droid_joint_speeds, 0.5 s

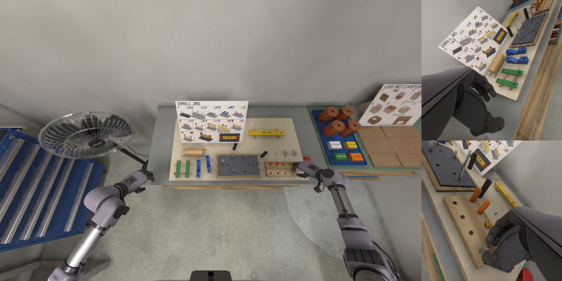R joints -5 43 75 76 -49 -57, 395 -515 72, 0 0 -100, 87 50 0, 19, tips 15 30 124, 22 62 125, 5 64 125, -11 40 66, -27 38 59. L joints -34 41 129 41 -52 -13, 310 320 187, 0 0 -100, -82 57 0, 39, tips 15 -20 125, 23 -74 125, 5 -75 125, -13 -75 122, -34 -75 110. Torso joints 638. Base. Head 0 66. Camera 220 0 928, 41 0 -91, 0 -100 0

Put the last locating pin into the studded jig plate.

[0.03, -0.03, -0.06, 0.00, 0.00, -0.05, 0.96, 0.000, 0.007, 0.000, 0.001, -0.009, 0.001, 0.000, -0.010, 0.000, 0.000, 0.000, 0.000, 0.000, 0.000, 0.000, 0.00, 0.00, 0.00, 0.00, 0.00, 0.00, 0.58, 0.000, 0.000, 0.000, 0.000, 0.000, 0.000, 0.000, 0.000, 0.000, 0.000, 0.000, 0.000, 0.000, 0.000, 0.000, 0.000, 0.000, 0.000, 0.000, 0.00, 0.00]
